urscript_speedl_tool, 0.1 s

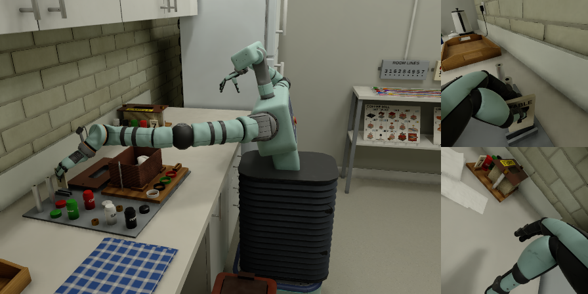R 48 447 1925, 0 100 0, -98 0 19, 81, tips 13 -10 103, 18 89 104, 3 90 105. L -574 549 1094, -61 77 19, 30 0 95, 0, tips 12 -33 104, 21 -44 106, 5 -45 105. Base. Camera 640, 0 38 93, 100 1 0

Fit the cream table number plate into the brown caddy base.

speedl(in_tool([0.000, 0.000, 0.000, 0.00, 0.00, 0.00]), a=5) # right
rq_move(0) # right
set_thumb([0.000, 0.000, 0.000]) # right
set_index([0.000, 0.000, 0.000]) # right
set_middle([0.000, 0.000, 0.000]) # right
speedl(in_tool([0.125, 0.018, -0.189, -0.36, -0.04, 0.45]), a=5) # left
rq_move(255) # left
set_thumb([0.000, 0.000, 0.000]) # left
set_index([0.000, 0.000, 0.000]) # left
set_middle([0.000, 0.000, 0.000]) # left
set_base([0.000, 0.000, 0.00])
